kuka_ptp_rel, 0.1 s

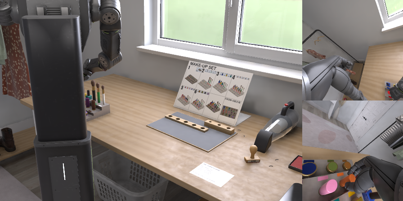R joints 33 3 -40 48 59 -56 -70, 516 -4 848, 0 0 -100, 13 99 0, 17, tips 13 22 105, 21 51 106, 5 53 105, -9 36 47, -18 35 43. L joints 131 25 -112 102 88 -69 77, 546 31 1351, 0 0 -100, -100 0 0, 81, tips 13 10 103, 18 -89 104, 3 -90 105, -11 -90 102, -24 -88 86. Torso joints 918. Base. Camera -1330 -223 1511, 92 -12 -36, -13 -99 0

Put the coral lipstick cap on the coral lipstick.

R: PTP_REL {A1 -0.16, A2 0.54, A3 -0.13, A4 1.79, A5 -0.37, A6 -0.76, A7 1.28}
R: GRIP(20.6)
R: SET_thumb({thumb_x 0.0, thumb_y -1.9, thumb_z 0.1})
R: SET_index({index_x 0.1, index_y 1.9, index_z 0.1})
R: SET_middle({middle_x 0.0, middle_y 1.0, middle_z 0.0})
